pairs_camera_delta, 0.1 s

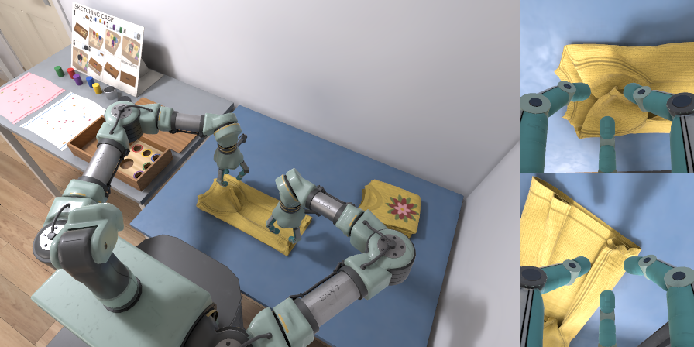R 81 177 1047, -1 61 80, -50 69 -53, 41, tips 0 -29 146, 24 14 147, -24 14 146. L -103 12 1161, -2 61 79, 100 4 -1, 41, tips 0 28 147, 25 -14 147, -25 -14 147. Base. Camera 1016, 1 -61 -79

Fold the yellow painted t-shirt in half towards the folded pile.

R: position x=-3 y=-4 z=-3 rotation rx=-0.1 ry=+0.0 rz=+0.1 grip=-1 thumb thumb_x=+0 thumb_y=+0 thumb_z=+0 index index_x=+0 index_y=+0 index_z=+0 middle middle_x=+0 middle_y=+0 middle_z=+0 | L: position x=+0 y=-5 z=-3 rotation rx=+0.0 ry=-0.1 rz=+0.0 grip=+1 thumb thumb_x=+0 thumb_y=+0 thumb_z=+0 index index_x=+0 index_y=+0 index_z=+0 middle middle_x=+0 middle_y=+0 middle_z=+0 | base forward=+0 left=+0 turn_left=+0.0
